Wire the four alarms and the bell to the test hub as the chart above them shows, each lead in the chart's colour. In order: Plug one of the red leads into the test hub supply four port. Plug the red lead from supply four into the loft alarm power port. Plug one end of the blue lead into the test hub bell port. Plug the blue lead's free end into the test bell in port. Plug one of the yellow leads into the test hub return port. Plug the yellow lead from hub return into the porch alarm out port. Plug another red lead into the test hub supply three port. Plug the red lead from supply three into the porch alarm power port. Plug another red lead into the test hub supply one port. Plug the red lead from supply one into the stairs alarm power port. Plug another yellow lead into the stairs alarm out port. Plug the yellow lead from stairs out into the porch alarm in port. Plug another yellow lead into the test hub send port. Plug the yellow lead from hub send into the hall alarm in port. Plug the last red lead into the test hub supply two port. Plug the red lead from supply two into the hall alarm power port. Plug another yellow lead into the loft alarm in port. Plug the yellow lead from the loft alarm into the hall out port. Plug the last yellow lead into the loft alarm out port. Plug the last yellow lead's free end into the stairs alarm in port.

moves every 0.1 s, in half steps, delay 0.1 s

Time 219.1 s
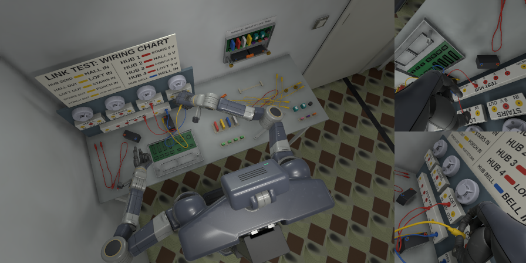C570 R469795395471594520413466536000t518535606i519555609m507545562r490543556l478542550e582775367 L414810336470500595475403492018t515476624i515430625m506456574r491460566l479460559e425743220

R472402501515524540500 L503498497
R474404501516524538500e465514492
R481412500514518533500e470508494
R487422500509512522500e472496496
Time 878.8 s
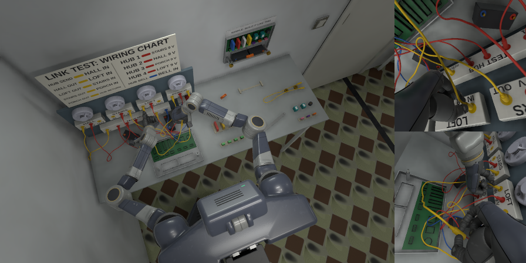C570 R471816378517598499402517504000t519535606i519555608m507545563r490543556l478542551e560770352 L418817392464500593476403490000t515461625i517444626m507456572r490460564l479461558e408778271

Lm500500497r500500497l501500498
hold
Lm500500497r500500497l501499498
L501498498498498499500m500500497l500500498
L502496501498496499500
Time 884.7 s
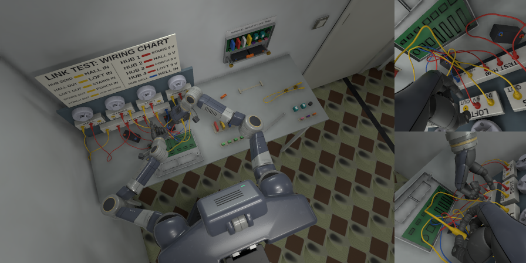C570 R471811378515599507406517470000t518535606i520555608m507545563r490543556l478542551e556768352 L437808369464501593475403492016t515475624i515431625m506456574r490460566l479461559e405780260

L577468434502512501500
L579468435500514500500
L578468437500514500500
L582474449501510503500
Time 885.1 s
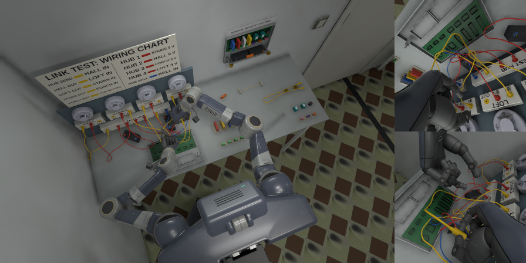C570 R471811378515599507406517470000t518535606i520555608m507545563r490543556l478542551e556768352 L454801354473501596474404494016t515475624i515431625m506456574r490460566l479461559e404779259

L586482464501508503500
L594492487500506500500
L597502506
L593506515
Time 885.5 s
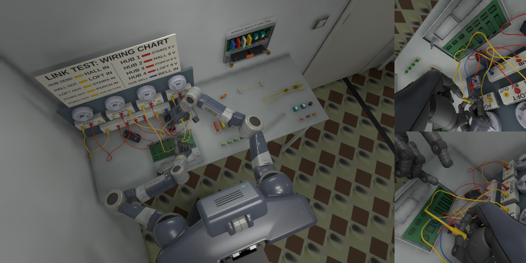C570 R471811378515599507406517470000t518535606i520555608m507545563r490543556l478542551e556768352 L473798349479501598475403495016t515475624i515431625m506456574r490460566l479461559e413782276

L586504516
L565502510
L542498504
L519498501
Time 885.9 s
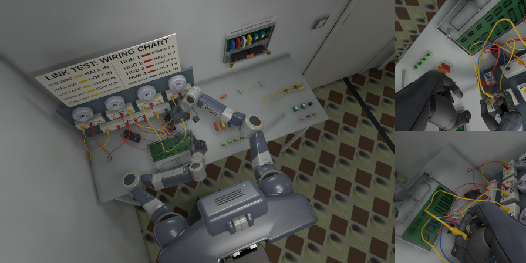C570 R472811378515599507406517470000t518535606i520555608m507545563r490543556l478542551e556768352 L489799352478501598475403495016t515475624i515431625m506456574r490460566l479461559e425784290

hold
L501500498
hold
R501498498
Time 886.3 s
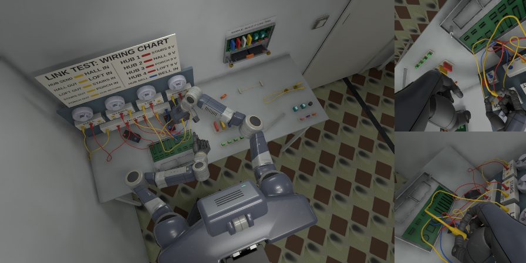C570 R471811378515599507406517470000t518535606i520555608m507545563r490543556l478542551e556768352 L491799352478501598475403495016t515475624i515431625m506456574r490460566l479461559e425784290

L496502505500498500500
L489506515500494500500
L483516532498490499500
L478524547498486499500
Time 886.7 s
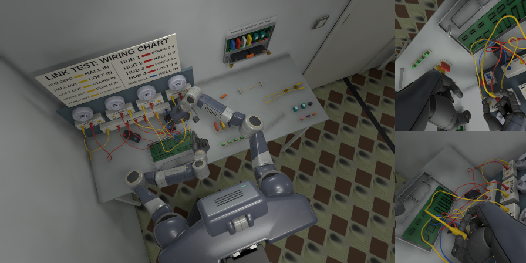C570 R471811378515599507406517470000t518535606i520555608m507545563r490543556l478542551e556768352 L488801356474501597475403495016t515475624i515431625m506456574r490460566l479461559e426784290

L472526551498486499500
L469524543498488499500
L464518529
L459512516500498500500
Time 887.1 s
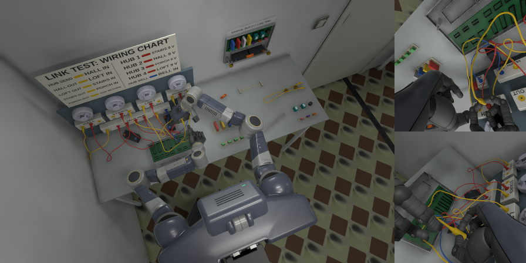C570 R472811379515599507406517470000t518535606i520555608m507545563r490543556l478542551e556768352 L481806366466503594475403494016t515475624i515431625m506456574r490460566l479461559e425785290

L463508511
Rt503512495 L475504513
L486502514
L494500510
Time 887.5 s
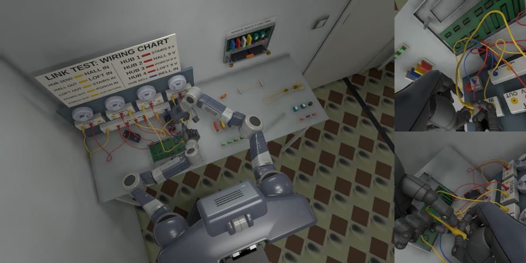C570 R471811378515599507406517470000t519535606i520555608m507545563r490543556l478542551e556768352 L475808369466503594475403493016t515475624i515431625m506456574r490460566l479461559e422785287

hold
hold
hold
hold
hold
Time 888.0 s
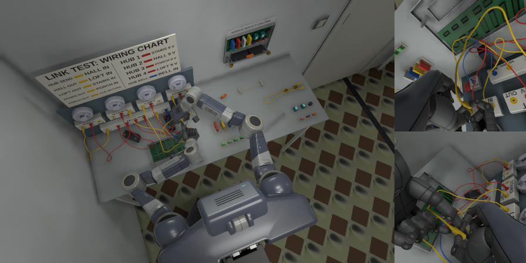C570 R471811378515599507406517470000t520535606i520555608m507545563r490543556l478542551e556768352 L474808370466503594475403494016t515475624i515431625m506456574r490460566l479461559e422785286

L502500501t500497500i500502500
L502502501t500495500i500504500
Lt500495500
Lt500495500i500504500
Lt500496500i500504500
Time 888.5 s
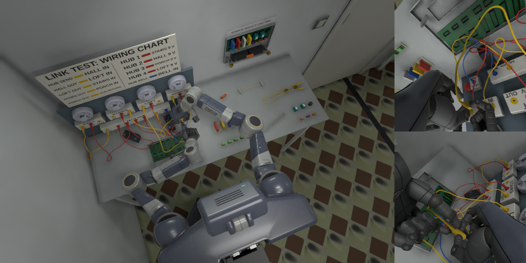C570 R471811378515599507406517470000t520535606i520555608m507545563r490543556l478542551e556768352 L474808371466503594475403494011t515471624i516434625m506456574r490460566l479461559e422785286

Lt500496500i500504500
Lt500496500i500505500
Lt499496500i500505500
Lt499495500i500505500
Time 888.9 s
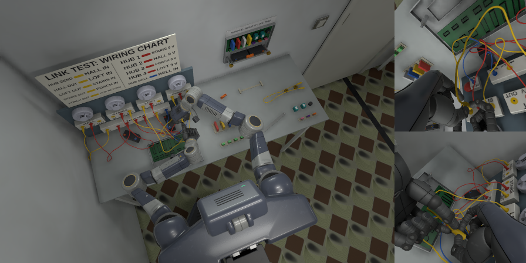C570 R471811378515599507406517470000t520535606i520555608m507545563r490543556l478542551e556768352 L474808371466503594475403494003t516466625i516439625m506456574r490460566l479461559e422785286

Lt500495500i501505500
Lt500495500i500505500
Lt500498499i500502499
Rt500509496i501490494 Lt501491497i501509497m500500498r500500498l500500499
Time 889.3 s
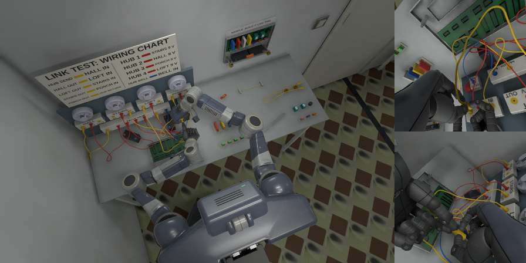C570 R471811378515599507406517470000t520535606i520555608m507545563r490543556l478542551e556768352 L474808371466503594475403494000t515462625i516443626m506456574r490460566l479461559e422785286

Rt500503499i500497498 Lt501489496i502511496m500500497r500500497l501500497
Rt500499500i500501500 Lt501489497i502511497m500500497
Rt500498500i500502500 Lm500500497r500500497l501499497
Rt500497500i500503500 Lm500500497r500500497l500500497
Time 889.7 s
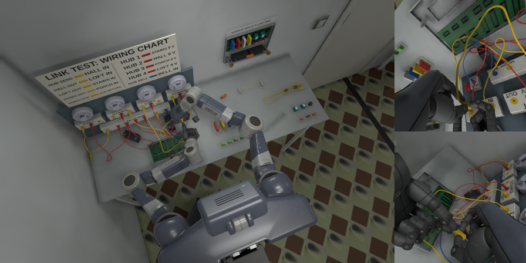C570 R471811378515599507406517470002t519534607i519556608m507545563r490543556l478542551e556768352 L474808371466503594475403494000t515461625i516444626m506456572r490460564l479461557e422785286

Rt500496500i500504500 Lm500500497
Rt499491501i499510500m500499505r500498504l500498504 Lm500500497r500500497l500500498
Rt499495500i499508500m500498507l500499503
Rt498498500m500499508r500498507l501498506 Lm500500497r500499497l500499498
